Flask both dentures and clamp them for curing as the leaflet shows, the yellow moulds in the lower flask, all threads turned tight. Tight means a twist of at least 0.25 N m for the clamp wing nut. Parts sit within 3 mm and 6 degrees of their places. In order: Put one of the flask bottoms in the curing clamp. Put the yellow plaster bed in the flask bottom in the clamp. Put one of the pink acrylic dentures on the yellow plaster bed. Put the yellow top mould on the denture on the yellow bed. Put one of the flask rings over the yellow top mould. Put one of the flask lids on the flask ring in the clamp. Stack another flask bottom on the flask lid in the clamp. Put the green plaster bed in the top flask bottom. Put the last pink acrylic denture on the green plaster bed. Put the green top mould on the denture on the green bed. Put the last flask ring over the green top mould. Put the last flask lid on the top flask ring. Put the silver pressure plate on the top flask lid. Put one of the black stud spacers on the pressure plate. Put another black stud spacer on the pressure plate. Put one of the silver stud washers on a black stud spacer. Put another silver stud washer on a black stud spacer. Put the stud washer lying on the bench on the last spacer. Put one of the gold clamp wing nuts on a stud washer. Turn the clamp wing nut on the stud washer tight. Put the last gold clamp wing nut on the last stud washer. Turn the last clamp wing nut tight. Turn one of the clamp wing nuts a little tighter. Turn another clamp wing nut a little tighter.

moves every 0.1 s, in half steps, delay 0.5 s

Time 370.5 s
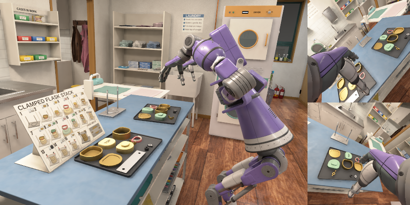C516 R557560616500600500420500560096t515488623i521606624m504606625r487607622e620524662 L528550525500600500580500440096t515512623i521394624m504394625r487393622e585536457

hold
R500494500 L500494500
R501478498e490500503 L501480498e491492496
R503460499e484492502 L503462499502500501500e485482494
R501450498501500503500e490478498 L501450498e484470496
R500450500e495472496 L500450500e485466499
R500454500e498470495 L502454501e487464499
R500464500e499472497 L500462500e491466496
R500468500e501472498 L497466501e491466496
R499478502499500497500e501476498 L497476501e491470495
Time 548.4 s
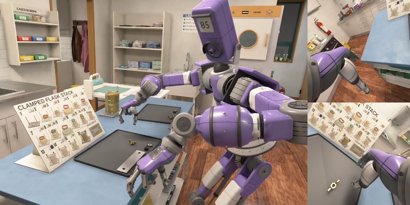C516 R472607516499600499405499530055t515512624i524582625m506582625r490540566e506563580 L503607392500600500593500538096t515509624i524398625m506398625r490460566e598545381

R519518396500506500500e503480387
R518524402500506500500e514506396
R514538424e519520422
R510546452e519534450
R505532476499500502500e514528475
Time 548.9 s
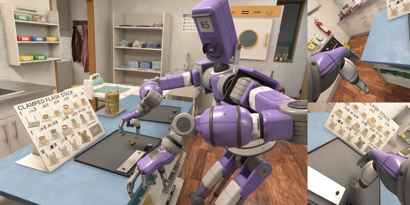C516 R478612487499600500406499535056t515512624i524582625m506582625r490540566e501560550 L503607392500600500593500538096t515509624i524398625m506398625r490460566e598545381

hold
R500500500
hold
R503500503501500498500
R517502517507500494500
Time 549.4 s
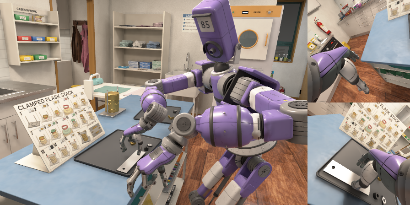C516 R482621466499600501407499538056t515512624i524582625m506582625r490540566e505565531 L503608392500600500593500538096t515509624i524398625m506398625r490460566e598545381

R535504531513500490500
R545504539515500489500e494488510
R547504544518502488500e490470509
R545504543518502486500e490464505
R542508540516500487500e491464501
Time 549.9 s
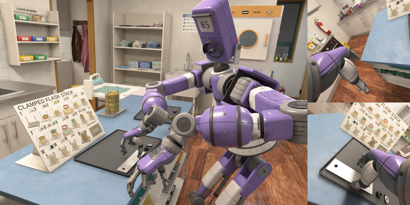C516 R484622468501600503407500538056t515512624i524582625m506582625r490540566e505565532 L503607392500600500593500538096t515509624i524398625m506398625r490460566e598545381

R529516526510500491500e496474499
R514524514507502494500e501482492
R505518504e501490492
R500506500
R495504502
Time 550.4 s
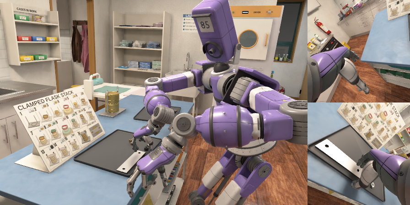C516 R496623479512598517408504538056t515512624i524582625m506582625r490540566e503559534 L503608392500600500593500538096t515509624i524398625m506398625r490460566e598545381

R487504506
R483504506
R483502506
Ri501505501
R494500500499500502500
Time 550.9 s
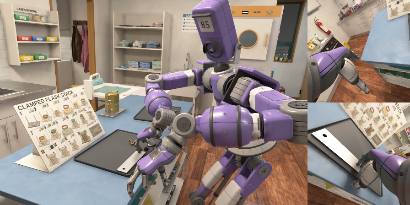C516 R498626481514597520408505539055t515512624i523581625m506582625r490540566e503556532 L503607392500600500593500538096t515509624i524398625m506398625r490460566e598545381

R485490488494498504500i501507501
R472478472488494508500i501507500
R458478454482492512500
R451486445479490515500i500499499
R452490447479490515500
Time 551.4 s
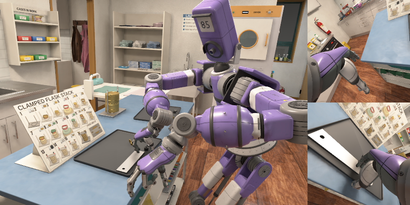C516 R495626482514597520408505539054t515512624i523579626m506582625r490540566e503556534 L503607392500600500593500538096t515509624i524398625m506398625r490460566e598545381

R461492457482492512500i500497500
R475496475489494506500i500499500
hold
R500500500
hold
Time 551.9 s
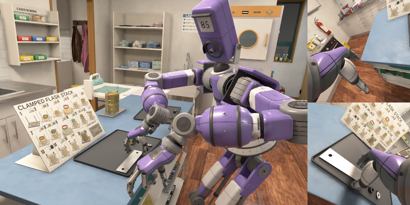C516 R484622470502600506405500532056t515512624i524584625m506582625r490540566e503554532 L503607392500600500593500538096t515509624i524398625m506398625r490460566e598545381

R500504500t500502500i500498500m500498500
R501520498500504500500t500505500e505528498
R502536494497508501500t500502500e510550495
R500536496e510544495
R500528500500502500500e507530498
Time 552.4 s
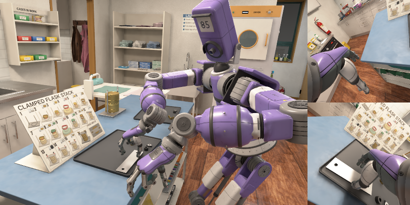C516 R481621467499600501404499529056t515512624i524582625m506582625r490540566e503554532 L503607392500600500593500538096t515509624i524398625m506398625r490460566e598545381

R500516500e503516499
hold
Rt500499500
hold
Rt500502500i500497500m500497500
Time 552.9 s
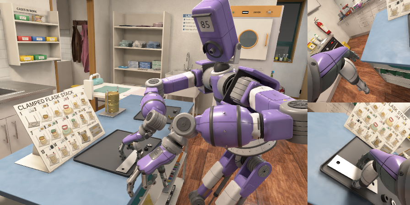C516 R481629466499600500406499533051t515514624i524581625m506580625r490540566e505563531 L503607392500600500593500538096t515509624i524398625m506398625r490460566e598545381

R502504501t500505500i500495500m500495500
hold
Ri500495500m500495500
Rt500504500i500495500m500501500
Rt501505500i499498500m500498500
Rt501518497i499494499m500493498r500500498
Rt502529493i498488497m500487496r500500497
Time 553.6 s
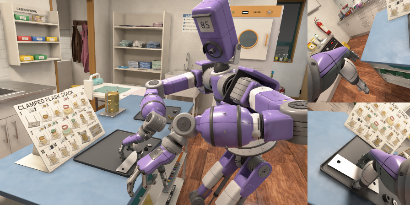C516 R481629466499600500406499533047t515515624i524577625m506577625r490540566e505564531 L503607392500600500593500538096t515509624i524398625m506398625r490460566e598545381

Rt503532492i499486497m500486496
R499496502t503532492i499484497m499484496r500500497
R499484502r500500497
R497466501m499484495
R497448507t503532491r500500497
R491438529
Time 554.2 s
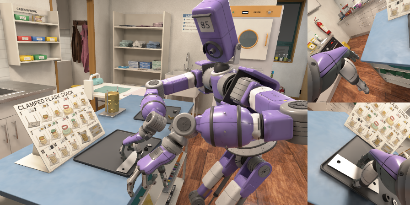C516 R481629466499600500406499533042t515517624i523574625m506575625r490540563e505564531 L503607392500600500593500538096t515509624i524398625m506398625r490460566e598545381

R484442554
R475448576r500501498e481464576
R472452590e484464590
R472452594e491466595
R471452596t502532491i498484496r500501499e499468598
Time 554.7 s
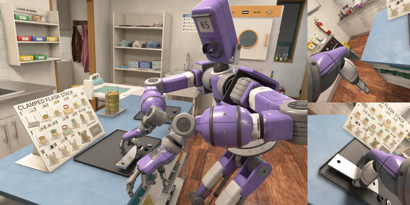C516 R480620469499600500406499533042t515517624i524574626m506575626r490540559e503559535 L503607392500600500593500538096t515509624i524398625m506398625r490460566e598545381

R470452595e506468596
R470454594e512470590
R470454594e519470589
R472452594e525472585
R471452596501498498500e532474585
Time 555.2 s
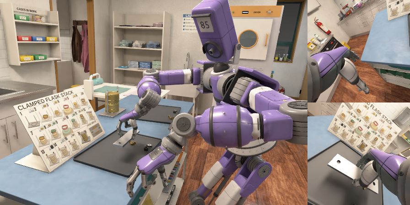C516 R472607492498600500406499533042t515517624i524574626m506575626r490541557e500551559 L503607392500600500593500538096t515509624i524398625m506398625r490460566e598545381

R472454594r500501499e536478580
R470452594e540478575
R471454592e541482567
R470450595e544482564
R471454596e544486558
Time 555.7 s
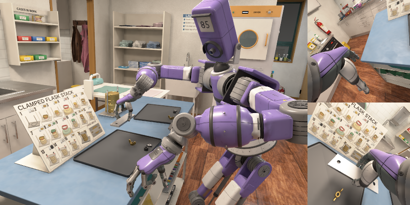C516 R464596518499600500405499532042t515517624i524574625m506575626r490542556e505543584 L503607392500600500593500538096t515509624i524398625m506398625r490460566e598545381

R471454596e544488551
R472458594e541490544
R469464597
R470474600
R469480602
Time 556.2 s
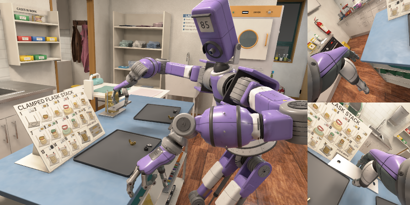C516 R456584545500600500405500532042t515517624i524574625m506575626r490543555e517539603 L503607392500600500593500538096t515509624i524398625m506398625r490460566e598545381

R469488602
R469494602
R469498602e523500518
R469500604e513498509
R468498599e507502505
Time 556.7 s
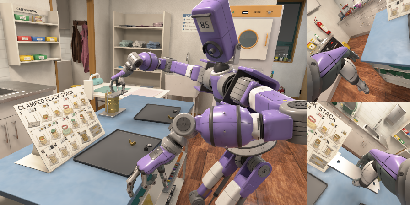C516 R447576572500600500405500532042t515517624i524574625m506575626r490543555e528539614 L503607392500600500593500538096t515509624i524398625m506398625r490460566e598545381

R469498602e502504501
R469502602e493502495
R467498603e483496487
R469502597502498501500e476500480
R475508581e470504478
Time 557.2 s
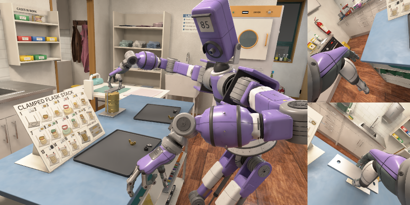C516 R438576600500600500405500532042t515517624i524574625m506575626r490543555e532539617 L503607392500600500593500538096t515509624i524398625m506398625r490460566e598545381

R482518557e474504479
R490514531e483502487
hold
hold
hold
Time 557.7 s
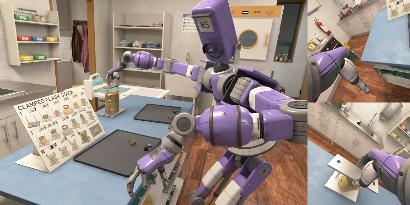C516 R430578627500600500405500531042t514517624i524574625m506575626r490543555e527540614 L503607392500600500593500538096t515509624i524398625m506398625r490460566e598545381

hold
hold
R499500497500504500500
R499504497
R499508497500502500500
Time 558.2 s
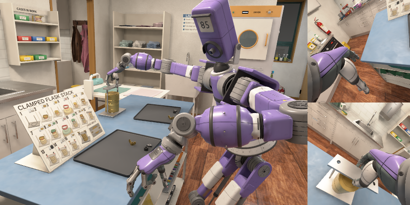C516 R429581631500600500405500531042t514517624i524574625m506575626r490543555e525541612 L503607392500600500593500538096t515509624i524398625m506398625r490460566e598545381

R501506498
R501502498
hold
hold
hold
hold
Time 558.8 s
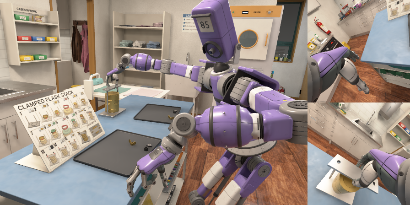C516 R428583631500600500406500533042t514517624i523574625m506574625r490543555e525541612 L503607392500600500593500538096t515509624i524398625m506398625r490460566e598545381

hold
R501492498
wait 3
R501506498
R501516498
R501520498
R501520498
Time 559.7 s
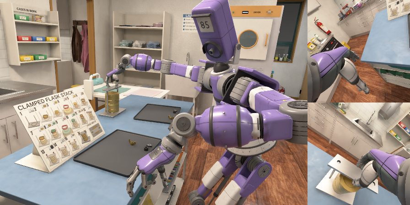C516 R428583631500600500406500533042t514517624i523574625m506574625r490543555e525542612 L503607392500600500593500538096t515509624i524398625m506398625r490460566e598545381

R501520498
R501518498
R501510498
R501502498
hold
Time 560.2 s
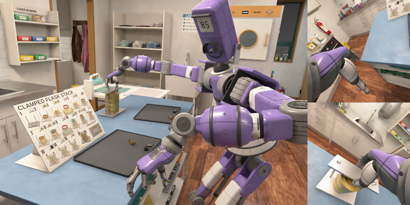C516 R428588631500600500406500533042t514517624i523574625m506574625r490543555e525543612 L503607392500600500593500538096t515509624i524398625m506398625r490460566e598545381

hold
R501500498t502525495i499489498m500488497
Rt501509499i500496499m500496499
R500498500t500499500i500501500m500501500
R500498500t500499500i500501500m500501500
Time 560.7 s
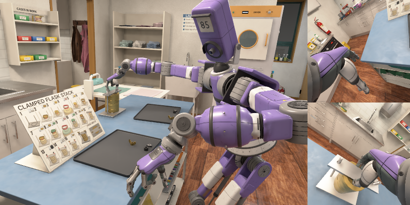C516 R428591631499600500406499533042t514517624i523574625m506574625r490543555e526545612 L503607392500600500593500538096t515509624i524398625m506398625r490460566e598545381

Rt500499500i500502500m500502500
Rt500499500i500502500m500502500
Rt501495500i500505500m500505500r500499502
Rt501494500i500506500m500506500r500499505
Rt501496500r500497506
Rt501499500r500498507
Rt501501500r500499505
Rr500500504
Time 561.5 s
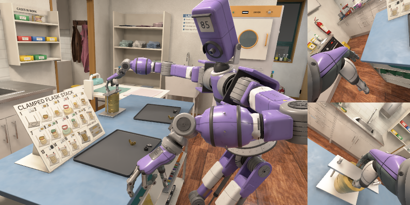C516 R428591631500600500406499533048t514514625i523577625m506578626r490543555e525545612 L503607392500600500593500538096t515509624i524398625m506398625r490460566e598545381

R500496500t500501500m501500500
R500472500
R500452500
R501464498
hold
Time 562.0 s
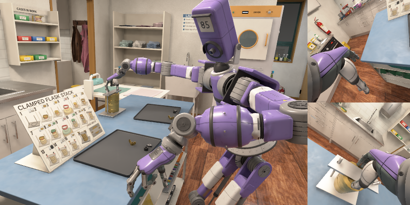C516 R428591631500600500406500533058t515510625i524583625m506583626r490540564e526545612 L503607392500600500593500538096t515509624i524398625m506398625r490460566e598545381

hold
hold
hold
hold
R499502502
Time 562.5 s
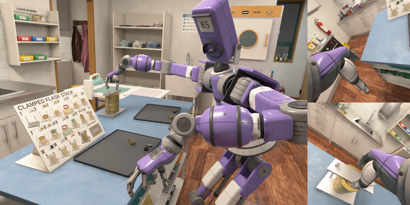C516 R429584631500600500406500533057t515511625i524583625m507583626r490540566e525542612 L503607392500600500593500538096t515509624i524398625m506398625r490460566e598545381

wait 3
Rt500499500i500501500m500499499
Rt500495501i498507501m499489496
Rt500487501i495515501m498470480
Rt500481499i494517500m499465462
Rt500483497i494515497m501474459
hold
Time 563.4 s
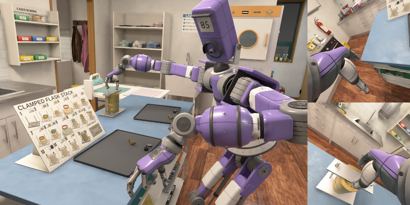C516 R428584631500600500406500533057t515511625i524583625m507583625r490540566e525542612 L503607392500600500593500538096t515509624i524398625m506398625r490460566e598545381

hold
Rt500498500m500499494
Rm500500495
hold
hold
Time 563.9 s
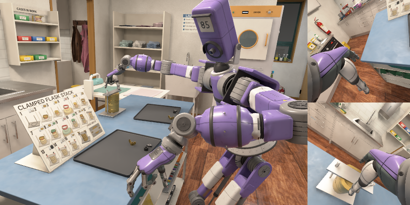C516 R428584631500600500406500533069t515490623i516603625m506544581r490540566e525542612 L503607392500600500593500538096t515509624i524398625m506398625r490460566e598545381

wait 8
R531498482t500506502i499498501
R563498460t500512502i499493501
R586496450t500515501i500488501
R591498443t500511500i500488500
R587504431t500508499i500490499
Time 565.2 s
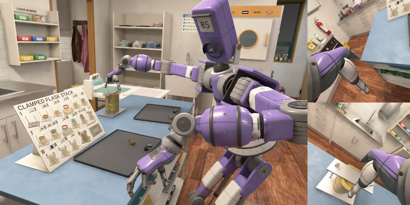C516 R428584631500600500406500533071t515488623i516603625m506543574r490540566e525542612 L503607392500600500593500538096t515509624i524398625m506398625r490460566e598545381

R580508421499496497500t500510500i500489500
R568514413499490497500t500513500i500488500
R553520407499484497500t500512500i500487500
R545526400499482497500t500510500i500489500
R540528397498482499500t500508500i500495500
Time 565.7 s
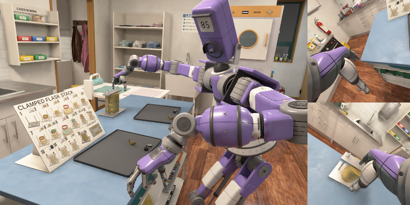C516 R447584619499600501406499533048t515503625i515590626m506543574r490540566e546544625 L503607392500600500593500538096t515509624i524398625m506398625r490460566e598545381

R536528396498480499500t500499500i500497500
R535528398499480497500t501510498i502487497m500500498r500500499e477498493
R534526402501482498500t500502500i500499500m500501500r500500501e468496488
R533526399500482500500t501510498i501492498m500500499r500500499e465500486
R534528400498482499500t500498500i499506501m500500502r500500501e460506482
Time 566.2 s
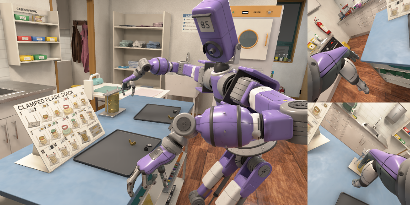C516 R463589594499600501402499522023t515519625i515572625m506543574r490540566e552545628 L503607392500600500593500538096t515509624i524398625m506398625r490460566e598545381

R535528398498482499500m500500501e450506474
R535528398498482499500t499496501e445508470
R535528398498482499500e437508458
R534526400500482500500e434512453
R535526398500482500500e431514446
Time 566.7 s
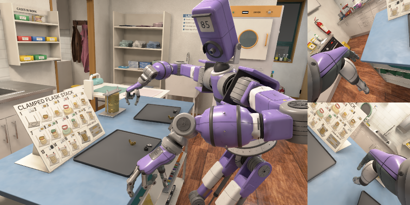C516 R473596566499600501400499504012t516527623i516565624m506543573r490540565e543545624 L503608392500600500593500538096t515509624i524398625m506398625r490460566e598545381

R536528396498482499500e430516437
R533528397498480499500e433516429
R533526399500482500500
R534528400500482500500
R534530400500482500500
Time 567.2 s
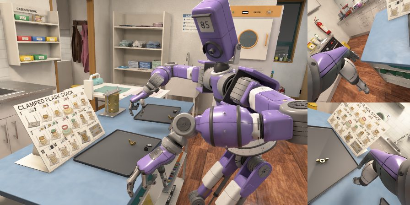C516 R482604538499600501401499487018t515524624i516570625m506543574r490540566e526548612 L503607392500600500593500538096t515509624i524398625m506398625r490460566e598545381

R533532403500484500500e455528410
R526544427498486499500e474528430
R516550453498490499500
R509534478
hold
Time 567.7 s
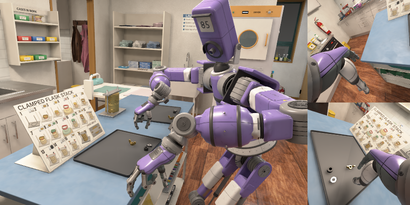C516 R492612510500600500405500470018t515524624i516570625m506543574r490540566e509555590 L503607392500600500593500538096t515509624i524398625m506398625r490460566e598545381

R500502500
hold
R500502500
R497516501
R497532501
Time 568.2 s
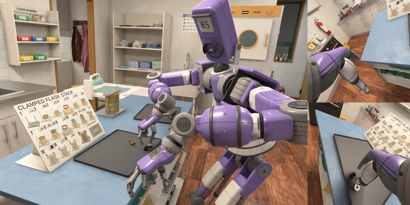C516 R498621495500600500408500462018t515524624i516570625m506543574r490540566e505561578 L503607392500600500593500538096t515509624i524398625m506398625r490460566e598545381

R500534500
R500526500
R500516500
hold
hold
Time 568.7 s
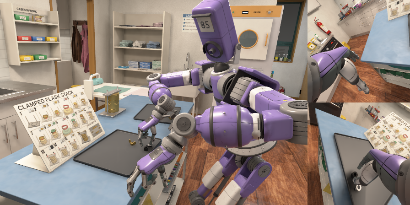C516 R497625495500600500408500462018t515524624i516570625m506543574r490540566e505563578 L503607392500600500593500538096t515509624i524398625m506398625r490460566e598545381

Rt500503500i500499500
Rt500505500i500497500
Rt500505500
Rt500504500i500496500
Rt500504500
Rt500504500i500496500
Rt500504500i500496500
